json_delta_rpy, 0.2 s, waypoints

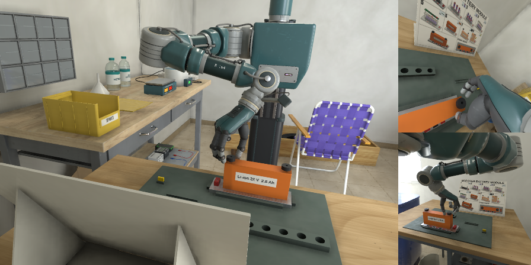R 431 -74 935, 0 -1 -100, 71 -70 0, 41, tips 14 18 124, 25 75 125, 7 74 125, -10 42 60, -22 40 54. Base. Camera 1102 29 1250, -90 -26 -35, -29 96 4

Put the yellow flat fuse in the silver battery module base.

{"arm": {"position": {"x": 0.1, "y": 0.7, "z": -0.1}, "rotation": {"roll": 0.0, "pitch": 0.1, "yaw": 0.1}, "grip": 0.44, "thumb": {"thumb_x": 1.2, "thumb_y": -0.6, "thumb_z": 0.0}, "index": {"index_x": -0.5, "index_y": 1.4, "index_z": 0.2}, "middle": {"middle_x": -0.3, "middle_y": 1.9, "middle_z": -0.1}, "ring": {"ring_x": -0.1, "ring_y": -0.8, "ring_z": 3.3}, "little": {"little_x": 0.8, "little_y": -0.3, "little_z": 3.7}}, "base": {"forward": 0.1, "left": 0.1, "turn_left": 0.0}}
